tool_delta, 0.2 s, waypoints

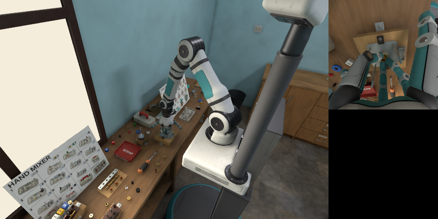R 28 890 923, 0 100 0, -5 0 -100, 10, tips 0 -12 147, 104 -33 137, 8 11 147, -8 11 147, -104 -34 137. Base. Camera 958, 1 60 80, 100 -2 0

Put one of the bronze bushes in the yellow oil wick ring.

R501501501500500500490t500503499i500500500m497497498r502498499l497499497 B500500500
